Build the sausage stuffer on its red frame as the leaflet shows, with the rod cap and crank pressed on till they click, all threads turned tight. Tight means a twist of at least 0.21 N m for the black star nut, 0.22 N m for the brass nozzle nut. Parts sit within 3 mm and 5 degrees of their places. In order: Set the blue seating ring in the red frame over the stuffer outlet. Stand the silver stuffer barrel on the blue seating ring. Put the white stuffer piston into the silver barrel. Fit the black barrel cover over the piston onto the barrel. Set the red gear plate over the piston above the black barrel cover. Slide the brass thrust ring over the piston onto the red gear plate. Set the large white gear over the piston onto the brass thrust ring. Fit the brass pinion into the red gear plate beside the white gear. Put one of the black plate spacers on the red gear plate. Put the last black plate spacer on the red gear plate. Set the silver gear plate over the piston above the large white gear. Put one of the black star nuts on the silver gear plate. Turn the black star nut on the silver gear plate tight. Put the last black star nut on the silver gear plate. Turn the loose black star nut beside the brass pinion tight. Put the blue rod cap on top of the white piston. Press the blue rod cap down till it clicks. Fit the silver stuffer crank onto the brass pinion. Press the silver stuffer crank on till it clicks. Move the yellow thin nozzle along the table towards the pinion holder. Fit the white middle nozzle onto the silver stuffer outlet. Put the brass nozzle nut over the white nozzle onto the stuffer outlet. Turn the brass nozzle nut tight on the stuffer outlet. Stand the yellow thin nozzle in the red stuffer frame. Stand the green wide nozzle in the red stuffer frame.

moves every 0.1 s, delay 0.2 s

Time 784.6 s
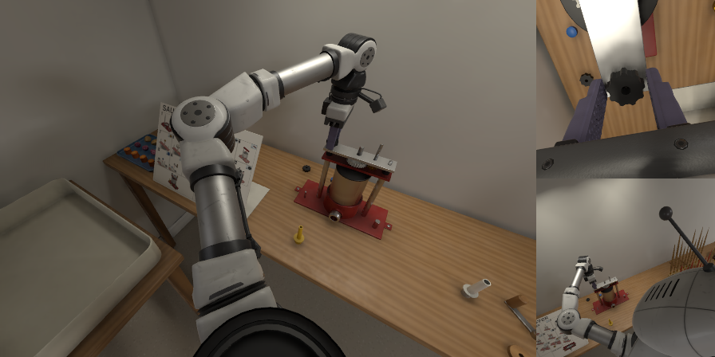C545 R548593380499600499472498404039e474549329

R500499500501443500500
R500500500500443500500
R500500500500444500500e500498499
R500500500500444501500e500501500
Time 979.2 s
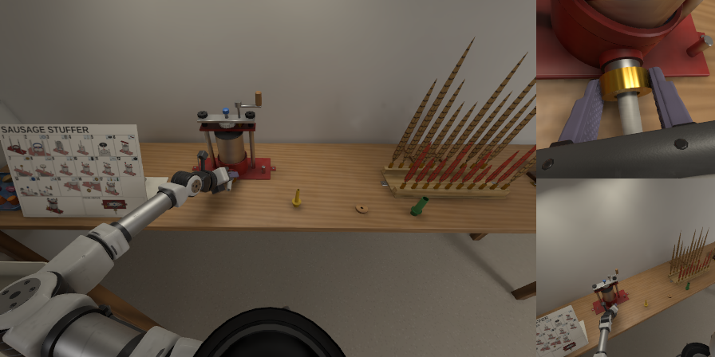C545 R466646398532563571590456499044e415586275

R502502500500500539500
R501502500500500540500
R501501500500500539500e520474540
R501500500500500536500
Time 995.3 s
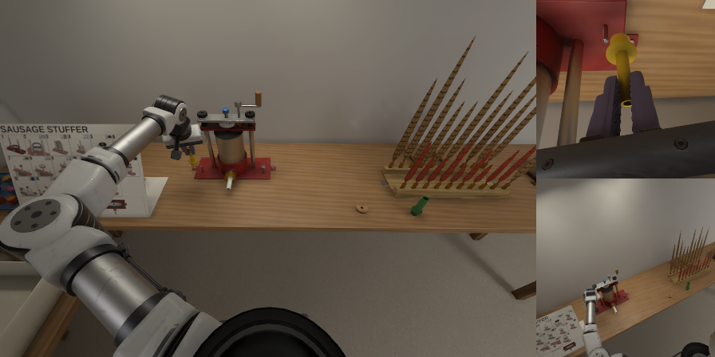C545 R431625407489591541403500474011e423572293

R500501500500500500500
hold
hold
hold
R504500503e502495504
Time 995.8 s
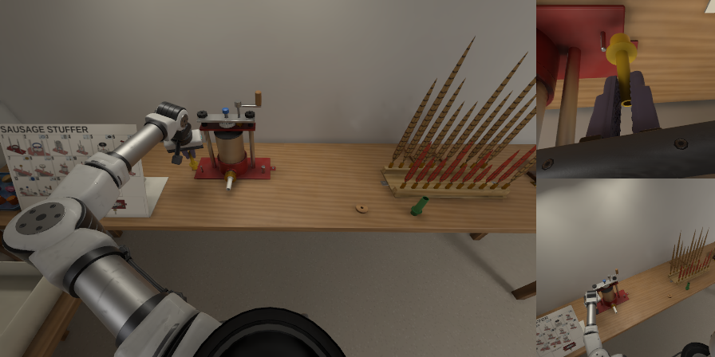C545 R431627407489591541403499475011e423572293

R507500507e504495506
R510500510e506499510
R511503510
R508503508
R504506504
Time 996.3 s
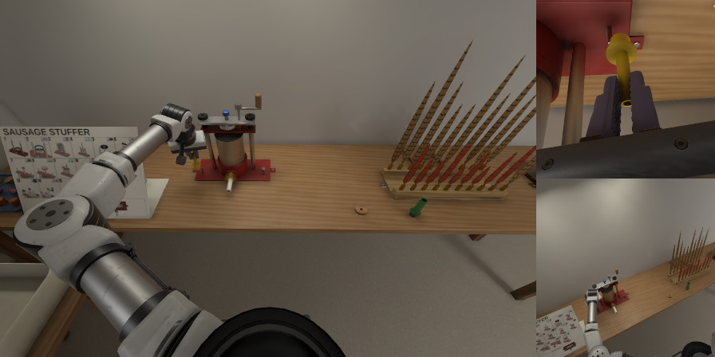C545 R433629410489591541403499475011e425574296

R501506501
R500505500
R500503500
hold
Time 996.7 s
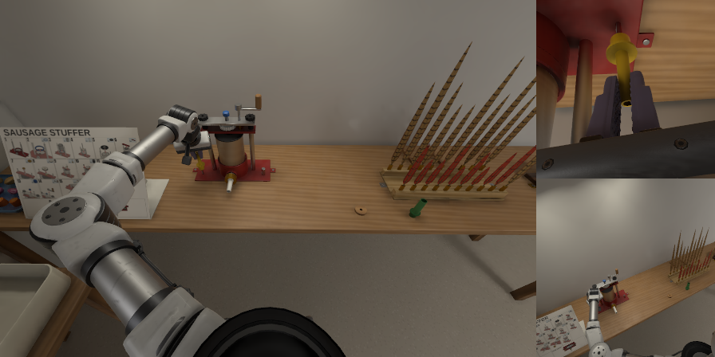C545 R435632412489591541403499475011e426575298

hold
hold
R500504500
R500509500
R500513500
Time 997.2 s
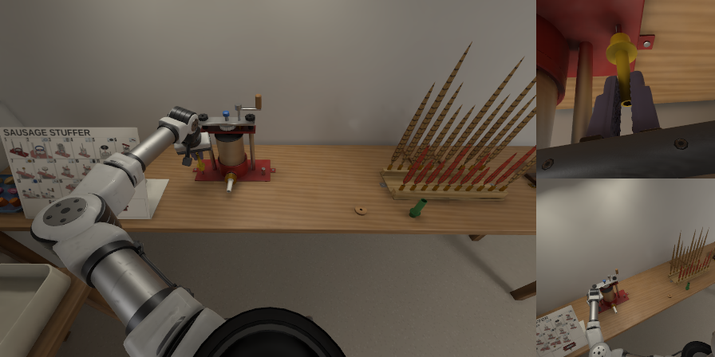C545 R435632412489591541403499475011e426576298

R500514500
R500511500
R500508500
hold
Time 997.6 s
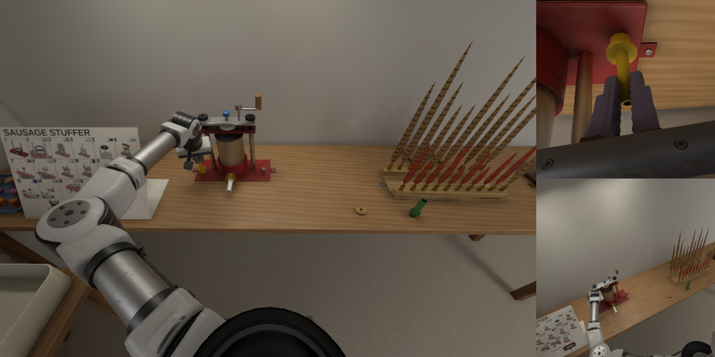C545 R435638412489591541403499475011e426578298

hold
R500501500499500500513
hold
hold
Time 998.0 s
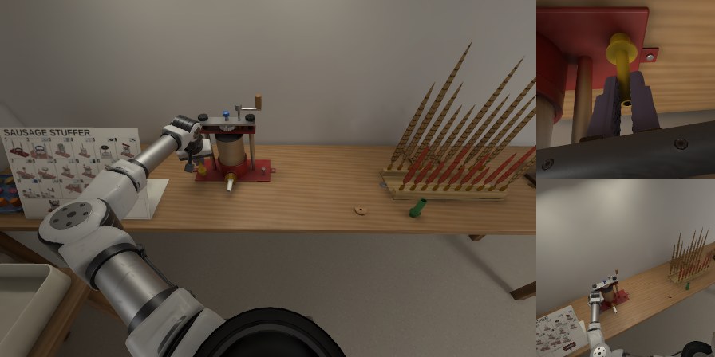C545 R435639412489591541403499475011e426579298

hold
hold
hold
hold
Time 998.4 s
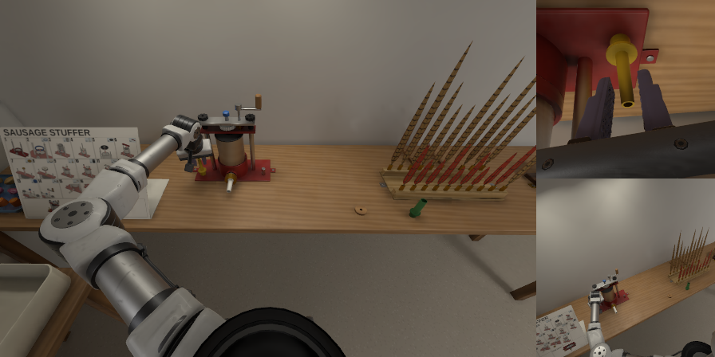C545 R435639412489591540403499475024e426579299

hold
R501494498
R502487494
R503477489
R506472485
R515476478
R526483471501500500516
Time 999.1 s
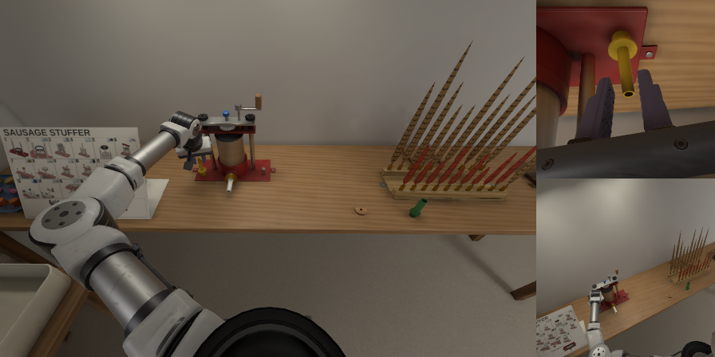C545 R436632409489591540403499475024e424574295

R537489467
R543491466
R549493470
R552496475
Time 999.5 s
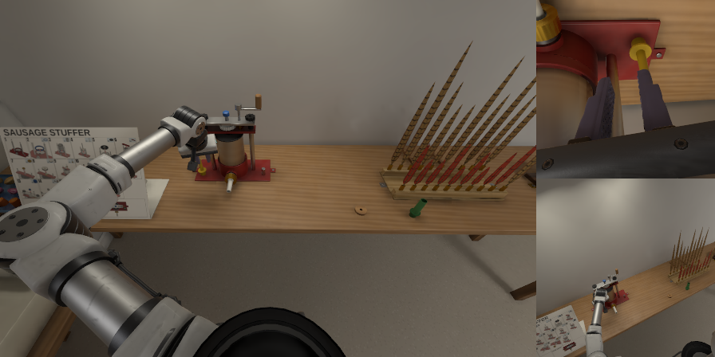C545 R446626398488590541403499474024e421569289

R555499481
R556501486
R557502489e514500524
R558502490
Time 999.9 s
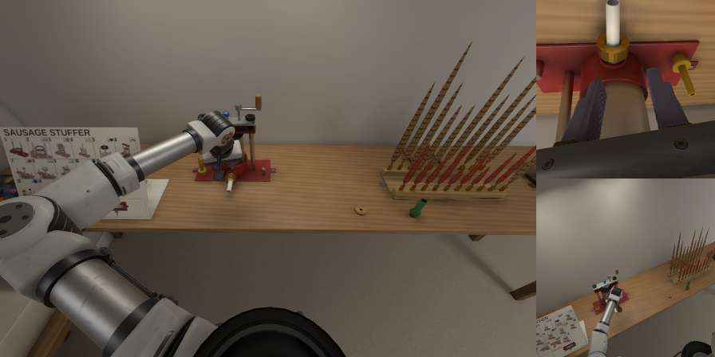C545 R470624387488590541403499474040e423564291

R558502490
R557502490
R557502490
R557502490500500499500
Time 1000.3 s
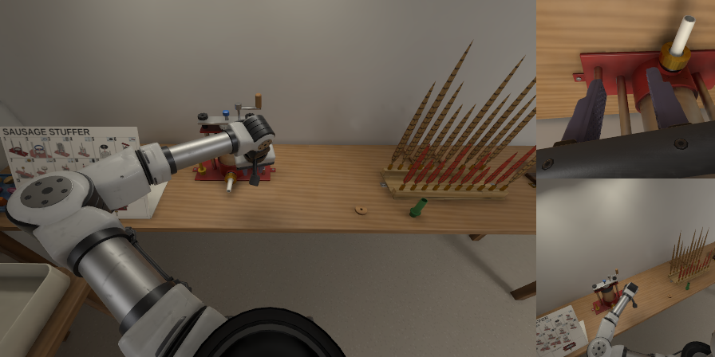C545 R494624382488591541403499474040e431563303

R557502490
R557503489
R557503489e538503531
R557503490e541506530
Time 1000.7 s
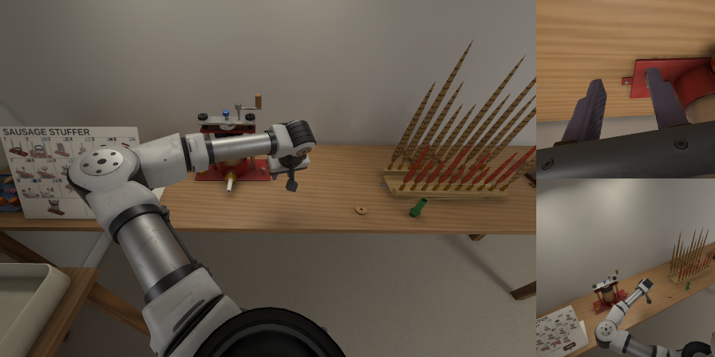C545 R515625378489591541403500474040e441562313

R558502490
R557502490
R557502490
R557502490
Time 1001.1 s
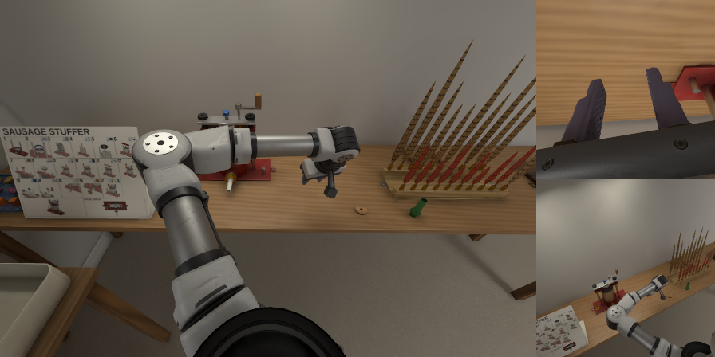C545 R542626373489591541403500474040e463563328

R557502490
R557502490
R557503490500501499500e553508510
R557503490e554510507
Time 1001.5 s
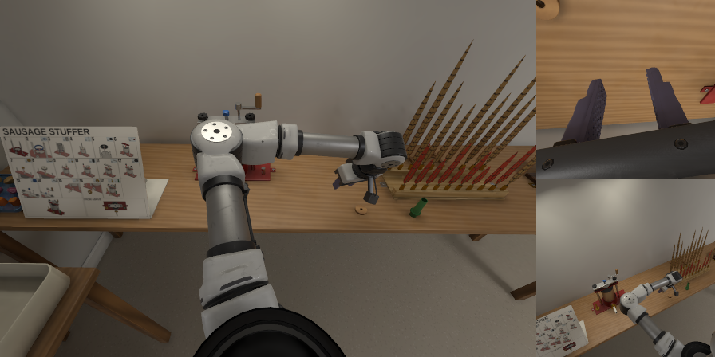C545 R563627370489591541403499474040e480563334

R557502490
R557502490500500500500
R557502489
R557503489
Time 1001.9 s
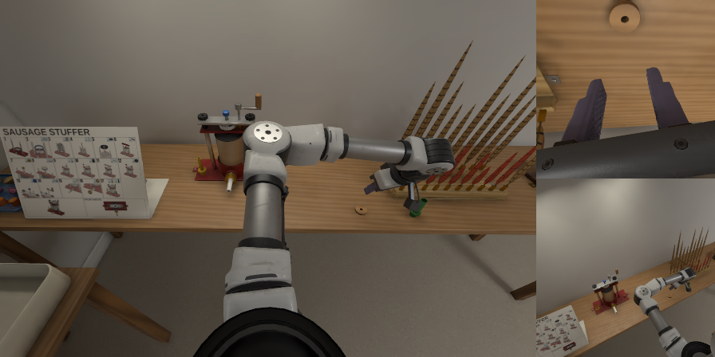C545 R587628365489591541403500475040e502566337

R556503490
R554503491
R546504492
R535506493
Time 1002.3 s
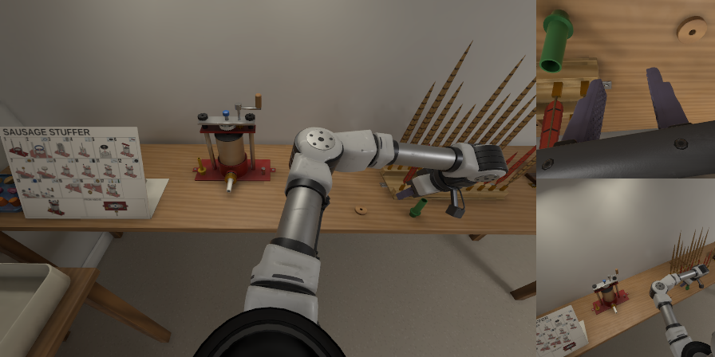C545 R614629361489591541403500474040e532569332

R520508497
R508508499
R501505501
R500502500
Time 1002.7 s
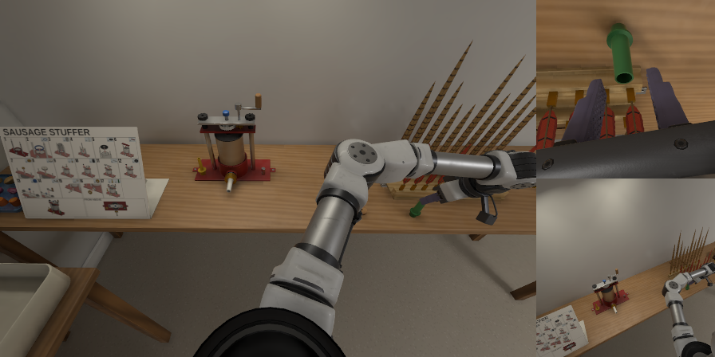C545 R626631358489591541403500475040e541571328

hold
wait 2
R499505502
R498510504
R497514506
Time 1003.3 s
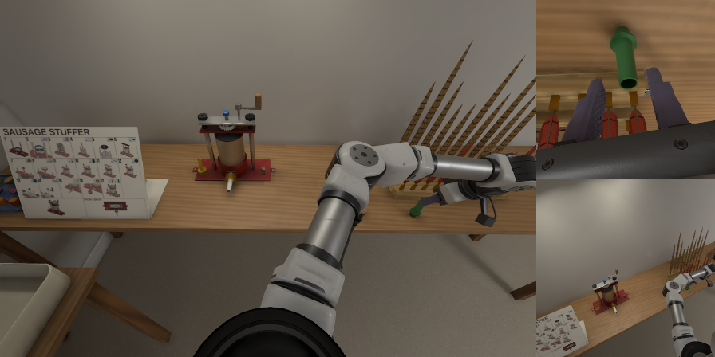C545 R626633358490591541403500475040e542572328

R498515507
R499513506
R499509504
R499505502
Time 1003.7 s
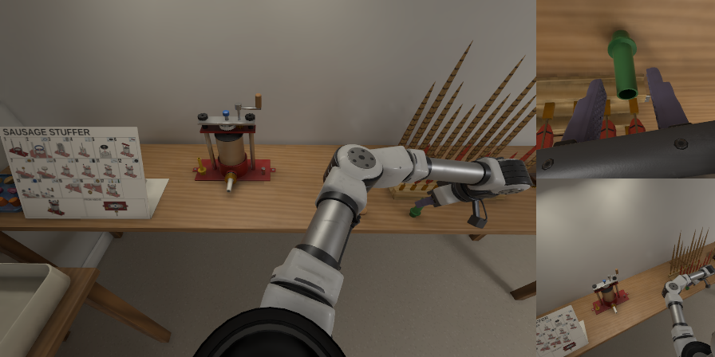C545 R625638360490591541403500475040e541574328

hold
R500500500
R500499500500500500460
hold
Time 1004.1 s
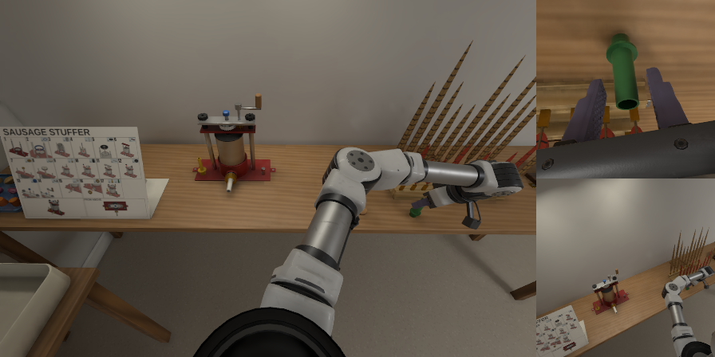C545 R625640361490591541403500475040e541575328

hold
hold
hold
hold
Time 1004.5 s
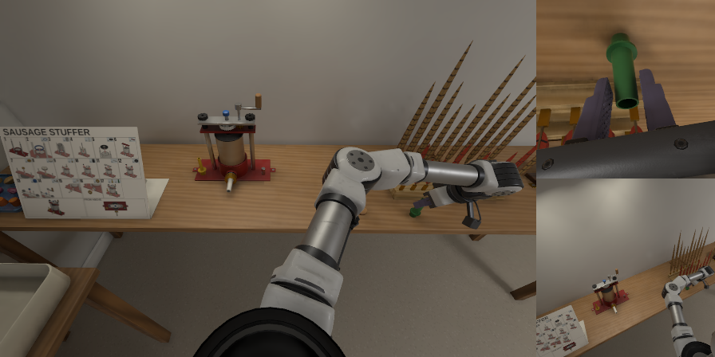C545 R625640361490591541403500475021e541575329

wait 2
R500494500
R499488500
R491485503e491494504
R481487507e480497509
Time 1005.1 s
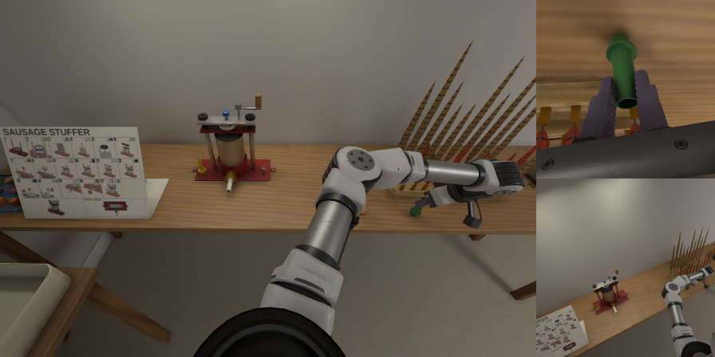C545 R625638361490591541403500475019e541574329

R466491512e466495514
R455493515
R448497517
R446496518
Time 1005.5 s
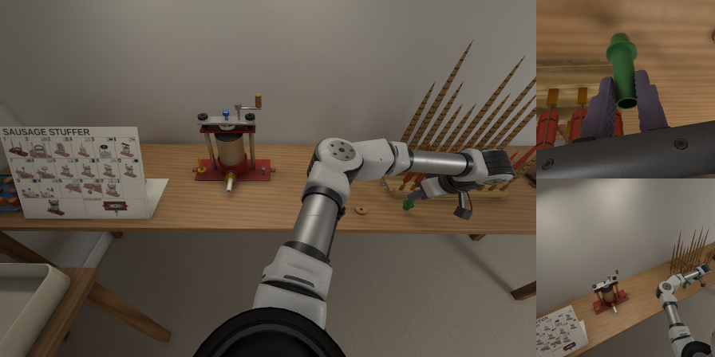C545 R615634365490590541403500475019e533572332

R446497519
R446496519
R446496518
R446496518
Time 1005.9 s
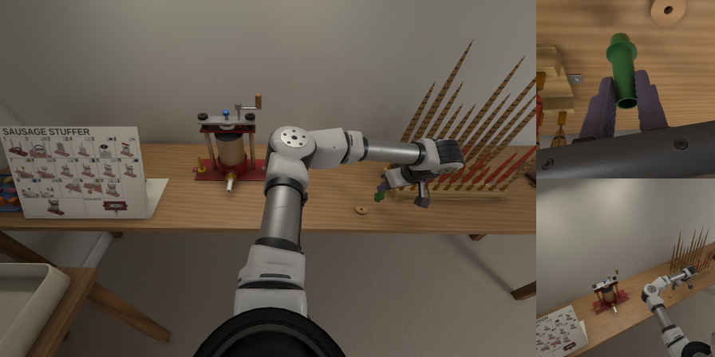C545 R590632374490591541403500475019e506568337

R446496518e450498496
R447496518
R446497518
R446496519
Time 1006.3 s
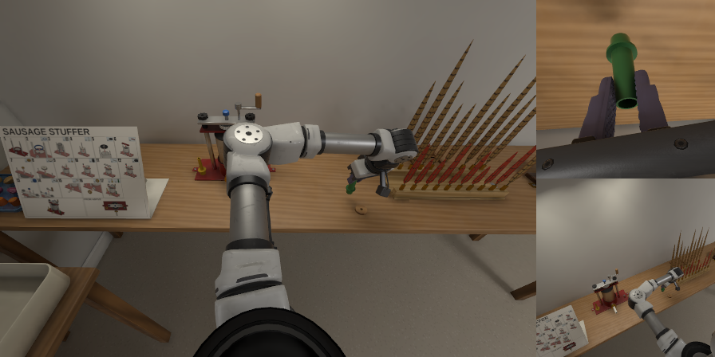C545 R567630381490591541403500475019e485566336

R446496518
R446496518
R446497518
R446497519e462501482
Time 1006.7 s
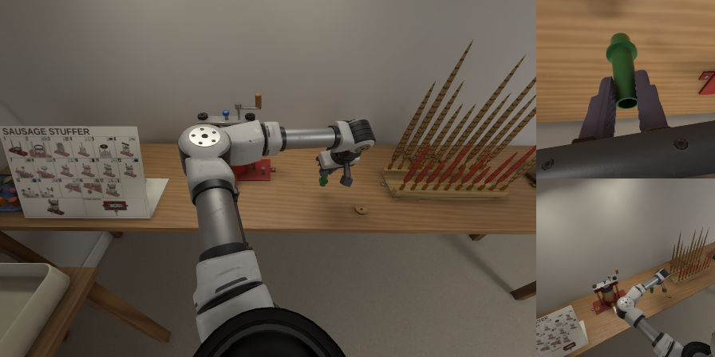C545 R544629389490591541403500475019e467564330

R446496519e466501482
R447496519e468501481
R447496518e472501482
R446497518
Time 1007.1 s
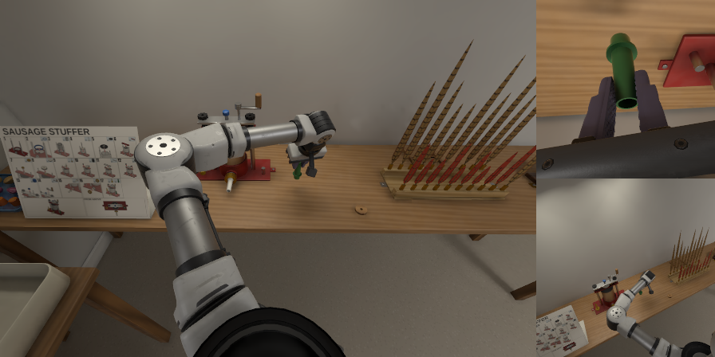C545 R522627397490591541403500475019e452564323

R446497518
R449497517
R457499514
R468502511
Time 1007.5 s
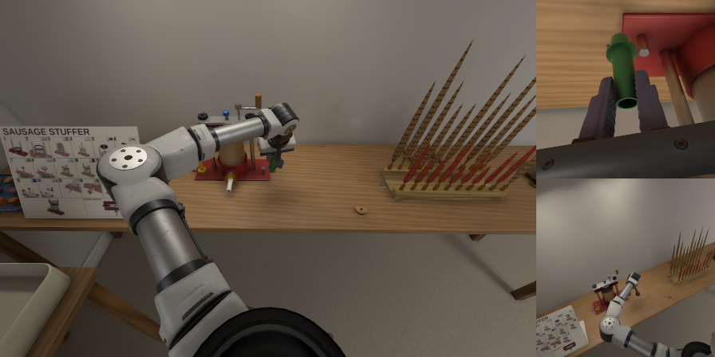C545 R500626404490591540403500475019e442565315

R481506507
R492507503
R499505500
hold
